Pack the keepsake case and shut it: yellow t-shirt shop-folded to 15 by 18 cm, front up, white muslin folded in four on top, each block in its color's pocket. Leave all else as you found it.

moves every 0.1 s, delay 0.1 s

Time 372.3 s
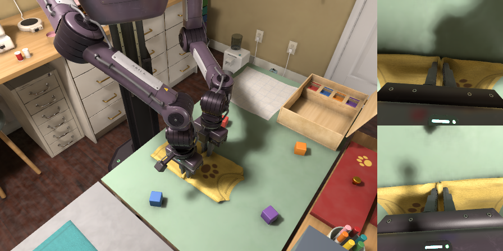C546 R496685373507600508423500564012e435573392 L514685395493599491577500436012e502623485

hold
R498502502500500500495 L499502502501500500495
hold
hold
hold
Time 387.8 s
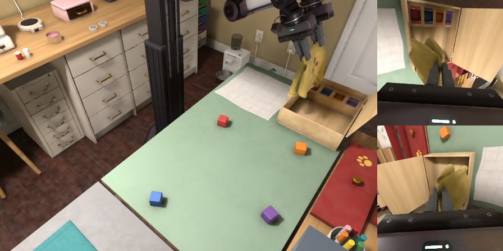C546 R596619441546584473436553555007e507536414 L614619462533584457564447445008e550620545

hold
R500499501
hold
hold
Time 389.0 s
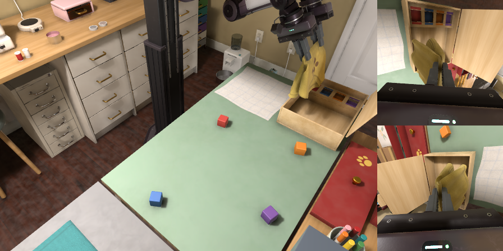C546 R596619440547584473436553556007e508536415 L613619461533584458564447445008e550620545

R499499501
hold
hold
hold
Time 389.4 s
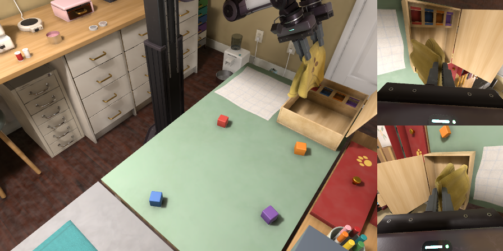C546 R596619440547584473436553556007e508536415 L613619461533584458564447445008e550620546

hold
hold
hold
hold
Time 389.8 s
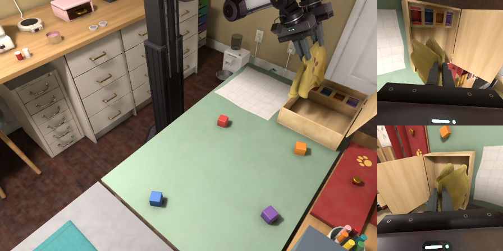C546 R596619440547584473436553556007e508536415 L613619461533584458564447445008e550620546

hold
hold
hold
hold
hold
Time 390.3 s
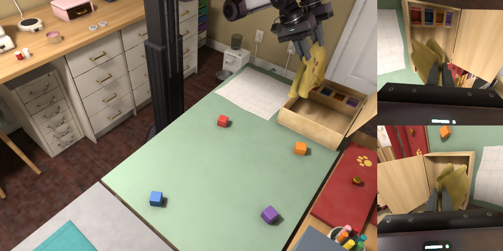C546 R596619440547584473436553556007e508536415 L613619461533584458564447445008e550620546

hold
R502499498 L502499498
R506499495 L506499496
R509500493 L509500493
R510500492 L511500491
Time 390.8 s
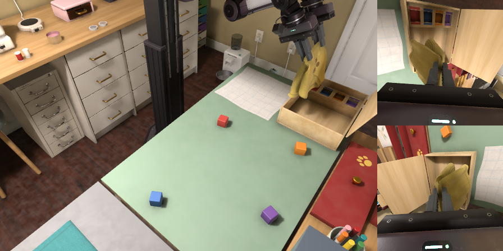C546 R597619439547584473436553556007e508537415 L615619460533584458564447445008e551620544

R511500491 L512499490
R513500490 L513499490
R514500489 L514500489
R514500488 L515500488
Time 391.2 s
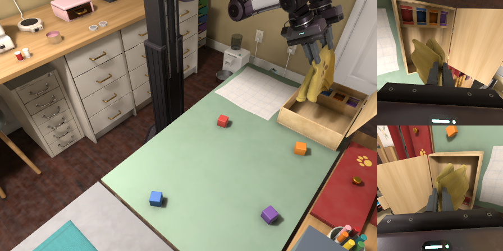C546 R603619434547584473436553556007e510538416 L620619455533584458564447444008e555617541

R514500488 L515500488
R514500488 L515500488
R514500489e508501506 L514500489
R513500489e509499507 L514500490
